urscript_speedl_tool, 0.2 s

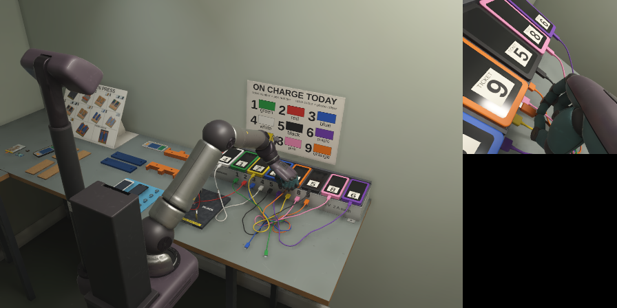R 222 909 1310, 3 100 -2, 87 -4 -48, 0, tips 18 40 107, 19 54 109, 6 45 62, -10 43 56, -22 42 50. Base. Camera 1802, 0 49 87, 100 0 0

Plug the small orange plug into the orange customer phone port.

speedl(in_tool([0.020, -0.004, -0.001, 0.00, 0.00, 0.00]), a=5)
rq_move(255)
set_thumb([0.000, 0.000, 0.000])
set_index([0.000, 0.000, 0.000])
set_middle([0.000, 0.000, 0.000])
set_ring([0.000, 0.000, 0.000])
set_little([0.000, 0.000, 0.000])
set_base([0.000, 0.000, 0.00])
